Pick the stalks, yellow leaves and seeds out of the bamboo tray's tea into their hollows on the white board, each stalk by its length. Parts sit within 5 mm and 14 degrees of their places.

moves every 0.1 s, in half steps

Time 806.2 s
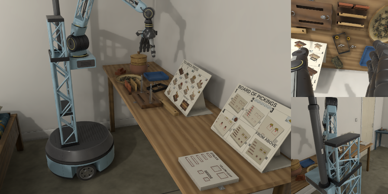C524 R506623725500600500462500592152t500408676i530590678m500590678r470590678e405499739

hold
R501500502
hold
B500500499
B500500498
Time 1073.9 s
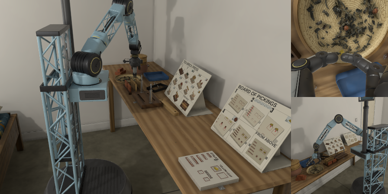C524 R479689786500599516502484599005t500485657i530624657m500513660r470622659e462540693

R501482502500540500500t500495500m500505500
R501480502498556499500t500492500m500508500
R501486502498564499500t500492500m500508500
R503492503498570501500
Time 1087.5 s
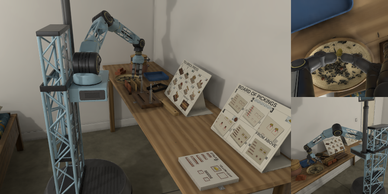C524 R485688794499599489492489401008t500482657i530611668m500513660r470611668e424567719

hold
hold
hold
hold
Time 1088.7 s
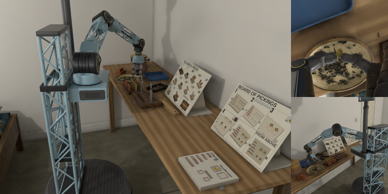C524 R485688794499599489492489401008t500482657i530611668m500513660r470611668e424567719

hold
hold
hold
hold
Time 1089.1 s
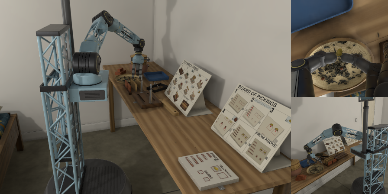C524 R485688794499599489492489401008t500482657i530611668m500513660r470611668e424567719

hold
hold
hold
hold
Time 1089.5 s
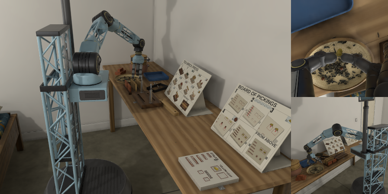C524 R485688794499599489492489401008t500482657i530611668m500513660r470611668e424567719

hold
hold
hold
hold
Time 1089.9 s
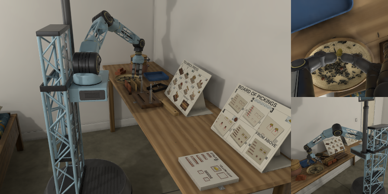C524 R485688794499599489492489401008t500482657i530611668m500513660r470611668e424567719

hold
hold
hold
hold
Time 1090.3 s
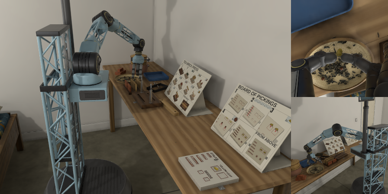C524 R485688794499599489492489401008t500482657i530611668m500513660r470611668e424567719

hold
hold
hold
hold
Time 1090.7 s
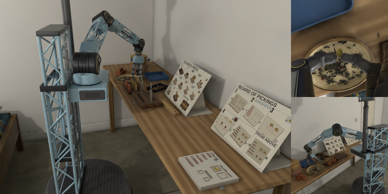C524 R485688794499599489492489401008t500482657i530611668m500513660r470611668e424567719

hold
hold
hold
hold
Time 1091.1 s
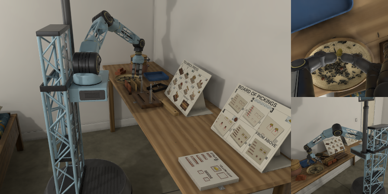C524 R485688794499599489492489401008t500482657i530611668m500513660r470611668e424567719

hold
hold
hold
hold
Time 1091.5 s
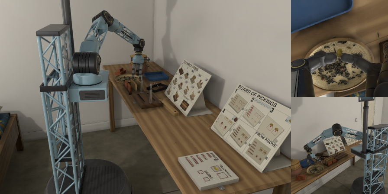C524 R485688794499599489492489401008t500482657i530611668m500513660r470611668e424567719

hold
hold
hold
hold
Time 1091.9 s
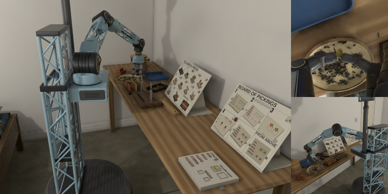C524 R485688794499599489492489401008t500482657i530611668m500513660r470611668e424567719

hold
hold
hold
hold
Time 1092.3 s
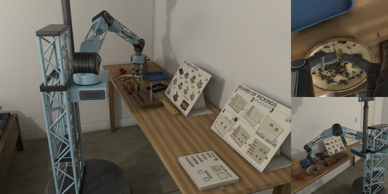C524 R485688794499599489492489401008t500482657i530611668m500513660r470611668e424567719

hold
hold
hold
hold
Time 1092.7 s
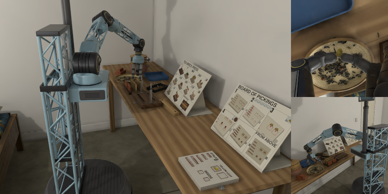C524 R485688794499599489492489401008t500482657i530611668m500513660r470611668e424567719

hold
hold
hold
hold
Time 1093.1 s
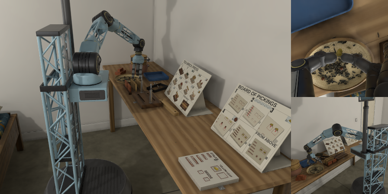C524 R485688794499599489492489401008t500482657i530611668m500513660r470611668e424567719

hold
hold
hold
hold
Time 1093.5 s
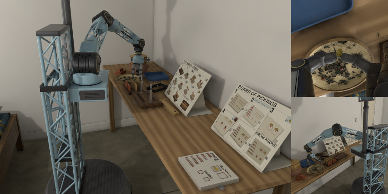C524 R485688794499599489492489401008t500482657i530611668m500513660r470611668e424567719

hold
hold
hold
hold
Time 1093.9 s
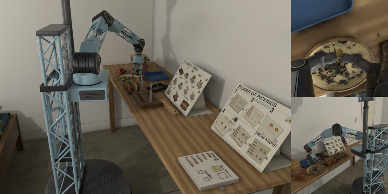C524 R485688794499599489492489401008t500482657i530611668m500513660r470611668e424567719

hold
hold
hold
hold
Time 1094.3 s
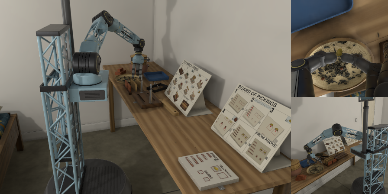C524 R485688794499599489492489401008t500482657i530611668m500513660r470611668e424567719

R501478496500498500500
R503454489
R508436471500494500500
R515434448500492500500
